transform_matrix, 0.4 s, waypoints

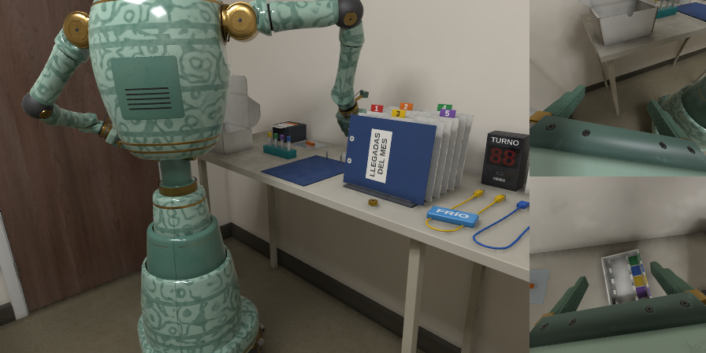R 288 -643 92, 43 -39 -81, -67 -75 1, 110. L 398 279 58, 32 -79 -52, -94 -22 -24, 110. Base. Camera -1213 -380 437, 95 7 -32, 6 -100 -5
right matrix: 0.611 -0.666 0.428 0.288 -0.538 -0.746 -0.392 -0.643 0.581 0.009 -0.814 0.092; gripper: 0.110
left matrix: -0.076 -0.943 0.323 0.398 -0.574 -0.223 -0.788 0.279 0.815 -0.245 -0.525 0.058; gripper: 0.110
base: 0.000 0.000 0.000

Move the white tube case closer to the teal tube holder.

right matrix: 0.621 -0.652 0.434 0.282 -0.527 -0.758 -0.384 -0.650 0.580 0.010 -0.815 0.018
